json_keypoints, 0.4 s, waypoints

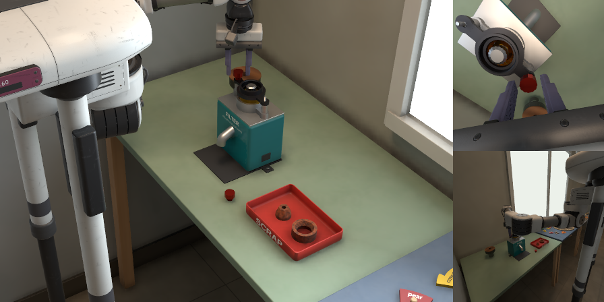R 688 215 224, 0 0 -100, -83 56 0, 36. Base. Camera -245 -1120 1212, 44 66 -61, 83 -55 2
{"arm": {"points": [688.0, 215.5, 344.2, 711.8, 199.4, 224.3, 665.1, 230.8, 224.0]}, "base": [0.0, 0.0, 0.000]}

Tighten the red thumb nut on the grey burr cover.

{"arm": {"points": [688.0, 215.5, 344.0, 714.7, 225.1, 224.0, 662.1, 205.0, 224.0]}, "base": [0.0, -0.1, 0.000]}
